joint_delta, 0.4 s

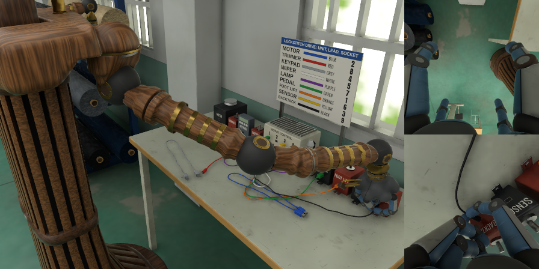R joints 69 69 -81 50 74 -65 -17, 739 -793 837, 33 -2 -94, 94 -6 33, 0, tips 0 33 125, 9 -13 162, -1 -29 69, -9 -11 162. L joints 107 95 -77 115 100 -100 142, 399 648 1163, 0 0 -100, 67 -74 0, 195, tips 0 110 179, 110 0 179, 0 -110 179, -110 0 179. Torso joints 342. Base. Camera -349 -1149 1640, 57 69 -45, 77 -64 -2

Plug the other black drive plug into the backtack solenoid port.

R491502503493500505502500t500501498i487512490m501503490r513510490 L498500499499499500500500 B500500500
